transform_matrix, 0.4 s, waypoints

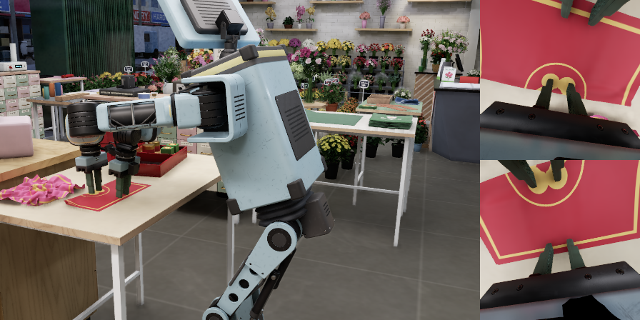R 414 162 17, 14 0 -99, 0 -100 0, 28. L 529 160 14, -7 1 -100, 0 100 1, 28. Base. Camera -511 1417 525, 36 -90 -25, -93 -37 2
right matrix: 0.990 0.000 0.141 0.414 0.000 -1.000 -0.003 0.162 0.141 0.003 -0.990 0.017; gripper: 0.028
left matrix: -0.998 0.002 -0.071 0.529 0.002 1.000 0.009 0.160 0.071 0.008 -0.997 0.014; gripper: 0.028
base: 0.000 0.000 0.000

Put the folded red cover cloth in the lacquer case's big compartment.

right matrix: 0.990 0.000 0.141 0.414 0.000 -1.000 -0.003 0.161 0.141 0.003 -0.990 0.012
left matrix: -0.997 0.002 -0.071 0.528 0.002 1.000 0.009 0.160 0.071 0.009 -0.997 0.010
